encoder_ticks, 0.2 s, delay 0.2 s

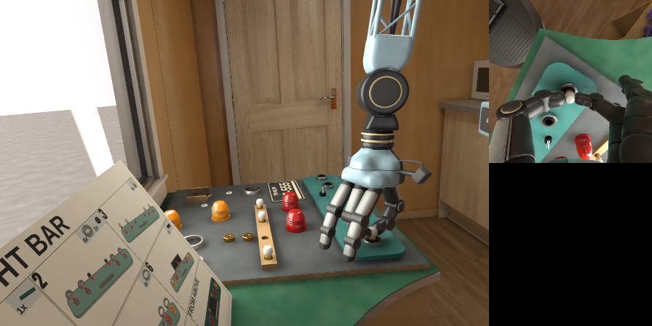R joints -20 31 3 138 20 6 -41, 468 196 47, 6 10 -99, 72 69 11, 12, tips 0 -20 156, 30 95 176, 0 16 159, -30 94 176. Torso joints 592. Base. Camera 550 847 381, 24 -94 -26, -97 -22 -9
1817,2406,2086,3616,2277,2114,1583,12,0,-20,156,30,95,176,0,16,159,-30,94,176,592,0,0,2048

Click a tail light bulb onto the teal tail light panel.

1815,2401,2084,3617,2276,2118,1584,0,0,-9,151,30,95,176,0,-3,149,-30,94,176,592,0,0,2048
